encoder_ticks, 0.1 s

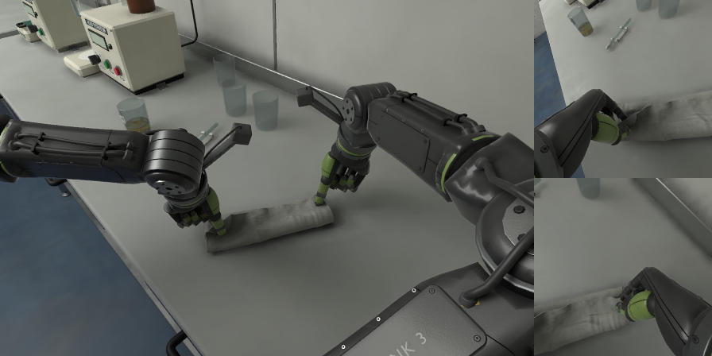R joints -28 129 24 93 126 -63 46, 473 -336 31, -30 39 -87, 84 -33 -43, 0, tips 13 39 124, 16 54 125, 6 43 68, -10 40 61, -21 40 54. L joints 118 -7 -93 88 94 -91 134, 401 -149 29, -8 -32 -95, -79 -56 25, 0, tips 15 -37 124, 16 -57 125, 6 -44 68, -10 -42 59, -22 -41 54. Torso joints 251. Camera 1 -266 489, 76 5 -65, 3 -100 -4
1733,3520,2320,3103,3481,1331,2572,0,13,39,124,16,54,125,6,43,68,-10,40,61,-21,40,54,3386,1970,988,3044,3113,1009,3575,0,15,-37,124,16,-57,125,6,-44,68,-10,-42,59,-22,-41,54,251

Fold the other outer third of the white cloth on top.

1727,3524,2325,3093,3485,1328,2566,13,16,27,124,15,68,125,6,43,70,-10,40,66,-21,39,59,3386,1970,988,3044,3113,1009,3575,11,15,-29,124,15,-65,125,6,-43,72,-10,-40,64,-22,-40,56,251
